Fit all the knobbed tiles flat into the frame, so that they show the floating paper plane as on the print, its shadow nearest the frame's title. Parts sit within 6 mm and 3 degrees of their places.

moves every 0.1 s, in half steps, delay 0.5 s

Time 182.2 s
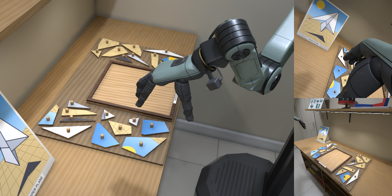C540 R524638409500600500407500537115t519487648i527625649m505626650r484626645e599635450

hold
Rm500498500
Ri497500500m500477498r500488501
Ri495500500m501448482r500451492
Ri493500499m502435455r502429465
Rm502451449r503438437
Rm502478462r503470443
Rm501495484
Rm501498492r500500491
Rm500499494r500500498
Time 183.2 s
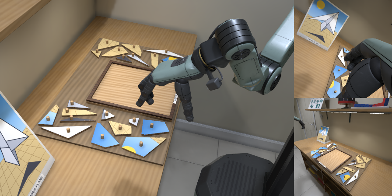C540 R524638409500600500407500537093t519487648i523624649m506575632r483579637e599635450

hold
Rm500500498e502498502
Re504494504
R500502500e506492506
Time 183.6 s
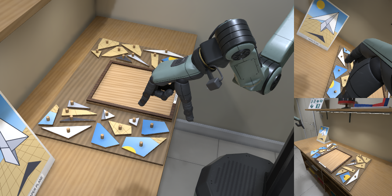C540 R524638409500600500407500537081t520487647i520621650m508553594r486549581e599635450

Re506490508
Re508488510
Re508486510
Re511484512
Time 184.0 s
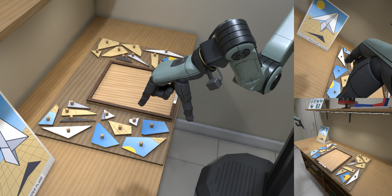C540 R524638409500600500407500537080t520487647i520621650m508552589r486549580e600635451

Re511480512
Re511480512
Re511480512
Re511480512
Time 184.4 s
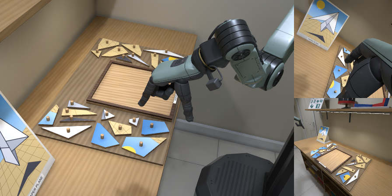C540 R524638409500600500407500537080t520487647i520621650m508552589r486549580e601632452

Re511478512
Re511476512
Re511476512
Re508478510
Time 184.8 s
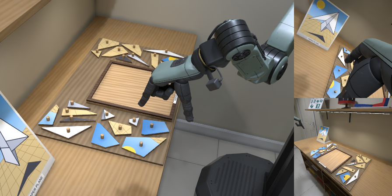C540 R524638409500600500407500537080t520487647i520621650m508552589r486549580e603627455

Re506482508
R500498502e506486506
Re504490504
hold
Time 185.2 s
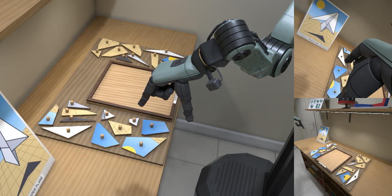C540 R524639409500600500407500537080t520487647i520621650m508552589r486549580e606621457

hold
hold
hold
R511506526500502500500t500502501i499498500
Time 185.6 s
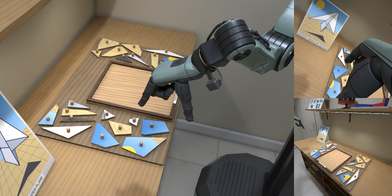C540 R524638409500600500407500537080t520487647i520621650m508552589r486549580e607618458

R522514553500506500500t500506501i500495500
R534522579500508500500t500509501i500492500
R540528596500510500500t500511501i500495499
R543532604500512500500t500509500
R543532606502514498500t500506499i500496499
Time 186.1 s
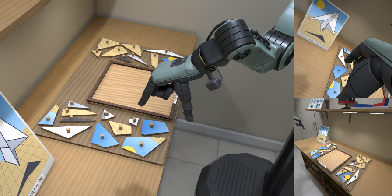C540 R525639411500600500407500537080t520487648i520620650m508552589r486549580e608620460

R543530604502514498500t500505498i500493499
R543530604502516500500t500507500i500490500
R543532604502518500500t500509500i500489500
R543532604502518498500t500511500i500489500
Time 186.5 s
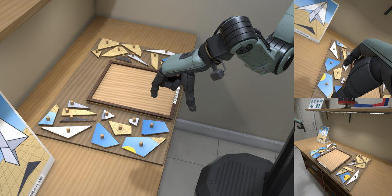C540 R533645431499600499410500544062t520500650i520610650m508552589r486549580e616632473

R543532604502518498500t500511500i500489500
R543532604502520498500t500511500i500489500
R543532604502522500500t500511500i500489500
R543530604502522500500t500510500i500493500
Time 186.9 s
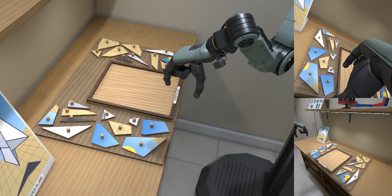C540 R543652454499600499416500555050t520507649i520600650m508552589r486549580e627641487

R543530604502522500500t500510500i500495500
R543532604502524500500t500509500i501496500
R543532604502524498500t500505499i501491498m500500499r500500499
R541530600502524498500t500499500i500498500m500501500
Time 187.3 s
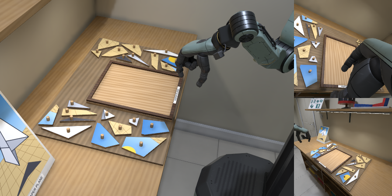C540 R553659477500600499425500566030t520520649i520586650m508552589r486549580e639647501

R534526585502522500500t500501500
R525520561502518500500t500504500i500498500
R511510532t501516496i502485496m500500497r500500497
R502502510t500501500i500501500m500499500r500500501
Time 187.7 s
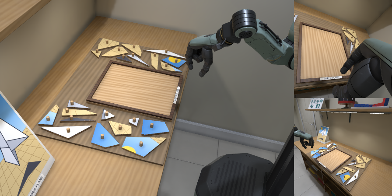C540 R563666500500600499438501578016t520531649i521580650m508552589r486549580e654649511

Ri499505501m500500501r500500501
Rt499493502
hold
B504500506
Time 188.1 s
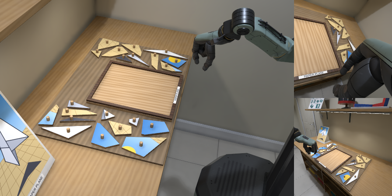C540 R569670514500600499448501586010t520535648i521575649m508553589r486549579e662649514

B510500517
B516500530
B522501540
R496502498 B527501548
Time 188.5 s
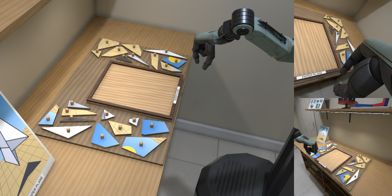C540 R569670514500600500448500586014t519533649i520579650m508553590r486549580e662649514

B530501553
B532502558
B534502561
B533502558
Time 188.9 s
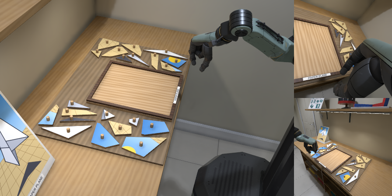C540 R564669509500600500443500582014t519533649i520579650m508553590r486549580e658649515

B531502553
B527501548
B523501539
B517501530
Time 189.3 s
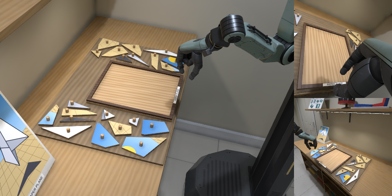C540 R550670491500600500428500569014t519533649i520579650m508553590r486549580e640649515

B511501519
hold
R501498503
hold
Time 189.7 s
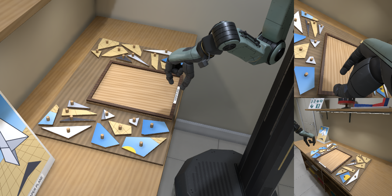C540 R541670476501600500418500558014t519533649i520579650m508553590r486549580e627649514

R502500501
hold
hold
hold
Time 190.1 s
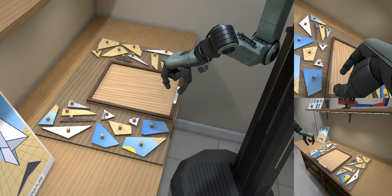C540 R539670473500600500416500555014t519533649i520579650m508553590r486549580e624649513

hold
B500500500 E498500
E481500
E452501
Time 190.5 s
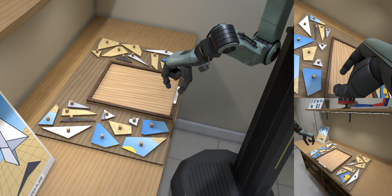C540 R539670473500600500416500555014t519533649i520579650m508553590r486549580e624649513

E421501
E401501
E399501
E417501
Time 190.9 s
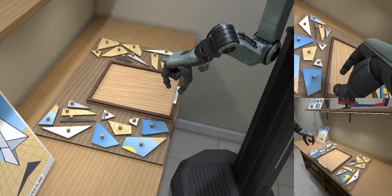C540 R540670473500600500416500555014t519533649i520579650m508553590r486549580e624649513

E448501
hold
hold
hold
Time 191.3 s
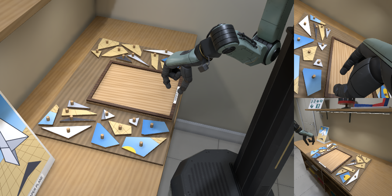C540 R540670473500600500416500555014t519533649i520579650m508553590r486549580e624649513

hold
hold
hold
R481500518500496500500
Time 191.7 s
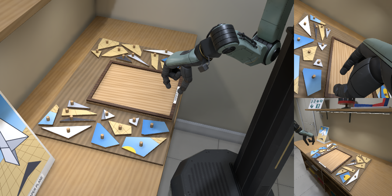C540 R540670473500600500416500555014t519533649i520579650m508553590r486549580e624649513

R459500540500492500500
R443500555500490500500
R433502565500490502500
R428502570500488502500
R426500571500486502500
R424500573500486502500
